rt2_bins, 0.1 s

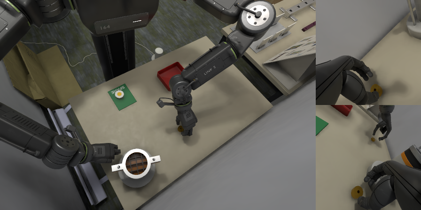R 493 -192 45, 0 0 -100, 22 98 0, 31, tips 12 17 104, 20 62 105, 5 61 105, -8 34 55, -18 33 48. L 503 110 44, 1 0 -100, -99 -15 -1, 31, tips 12 -18 104, 20 -61 105, 5 -62 105, -9 -34 53, -18 -33 48. Base. Camera 640 -125 722, -35 24 -90, 38 92 10

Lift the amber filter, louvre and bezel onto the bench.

0 128 128 142 130 129 107 156 128 128 128 128 128 128 128 128 128 128 128 128 128 128 128 134 116 140 127 126 119 157 128 128 128 128 128 128 128 128 128 128 128 128 128 128 129 128 128 128
